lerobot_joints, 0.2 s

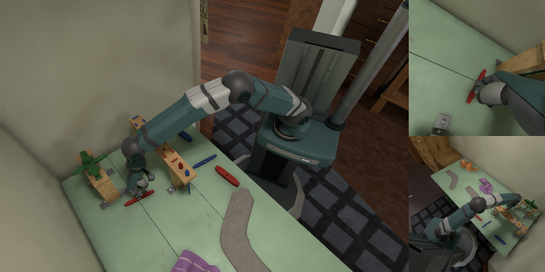R joints 43 48 70 54 0, 516 -402 47, -35 33 -88, 64 -60 -48, 0, tips 33 78 95, 27 106 124, 5 40 64. Torso joints 492. Base. Camera 781 -43 854, -56 -27 -78, -44 90 0
{"j1.pos": 42.8, "j2.pos": 48.0, "j3.pos": 70.0, "j4.pos": 53.8, "j5.pos": 0.2, "grip.pos": 0, "thumb_x.pos": 32.8, "thumb_y.pos": 78.3, "thumb_z.pos": 94.9, "index_x.pos": 27.1, "index_y.pos": 106.2, "index_z.pos": 124.1, "middle_x.pos": 5.3, "middle_y.pos": 40.3, "middle_z.pos": 64.0, "t1.pos": 492.0, "forward.pos": 0.0, "left.pos": 0.0, "turn_left.pos": 0.0}

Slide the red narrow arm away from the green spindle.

{"j1.pos": 39.5, "j2.pos": 47.3, "j3.pos": 71.4, "j4.pos": 54.8, "j5.pos": 0.2, "grip.pos": 0, "thumb_x.pos": 33.2, "thumb_y.pos": 78.2, "thumb_z.pos": 95.2, "index_x.pos": 28.8, "index_y.pos": 110.7, "index_z.pos": 120.2, "middle_x.pos": 5.2, "middle_y.pos": 39.7, "middle_z.pos": 63.7, "t1.pos": 491.8, "forward.pos": 0.0, "left.pos": 0.0, "turn_left.pos": 0.0}
